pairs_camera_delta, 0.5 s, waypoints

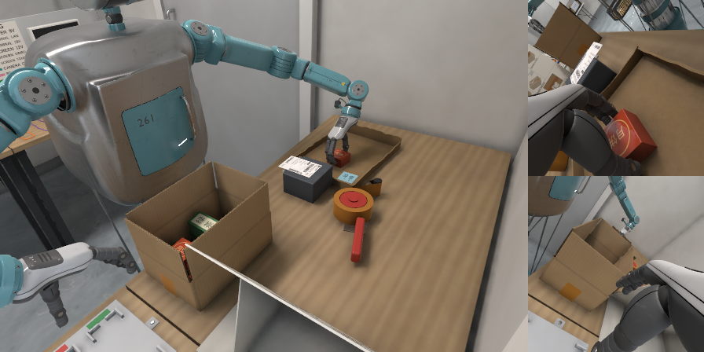R -274 186 534, 17 71 68, 66 -60 46, 96, tips 15 -12 123, 21 106 124, 4 106 125. L 261 -71 1149, 16 86 48, 71 -44 56, 65, tips 15 -7 125, 21 -87 125, 4 -87 126. Base. Camera 645, -6 -82 -57

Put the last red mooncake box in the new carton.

R: position x=+0 y=+0 z=+0 thumb thumb_x=+0 thumb_y=+0 thumb_z=+0 index index_x=+0 index_y=+0 index_z=+0 middle middle_x=+0 middle_y=+0 middle_z=+0 | L: position x=+0 y=+0 z=+1 rotation rx=+0.1 ry=+0.0 rz=-0.2 grip=-9 thumb thumb_x=+0 thumb_y=-4 thumb_z=+0 index index_x=+0 index_y=+5 index_z=+0 middle middle_x=+0 middle_y=+5 middle_z=+0 | base forward=+0 left=+0 turn_left=+0.0
